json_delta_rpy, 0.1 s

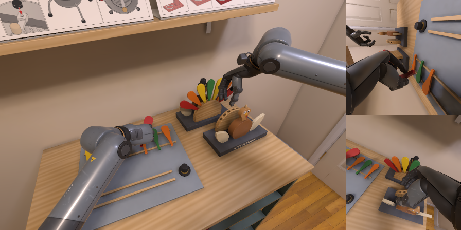R 608 -229 236, -17 23 -96, 98 -2 -18, 37, tips 17 20 124, 26 74 125, 6 73 125, -13 41 66. L 655 91 124, 74 -10 -67, 16 99 3, 1, tips 15 -33 123, 24 -57 124, 6 -45 63, -13 -42 57. Camera 195 109 592, 73 -22 -64, -33 -94 -5

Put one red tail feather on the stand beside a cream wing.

{"right": {"position": {"x": 1.9, "y": 12.6, "z": 3.3}, "rotation": {"roll": 0.9, "pitch": 1.8, "yaw": -1.0}, "grip": 0.39}, "left": {"position": {"x": -5.4, "y": -10.2, "z": 6.1}, "rotation": {"roll": 1.1, "pitch": -2.6, "yaw": -2.6}, "grip": 0.00}}
